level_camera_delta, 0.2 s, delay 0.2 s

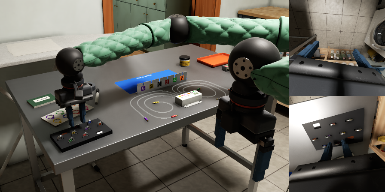R -225 500 837, 0 100 0, -80 0 -60, 30. L 196 379 488, 0 100 0, 41 0 -91, 110. Camera 546, 0 44 90, 100 0 0

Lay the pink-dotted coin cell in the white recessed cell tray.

R500516499 L500500500500500500500
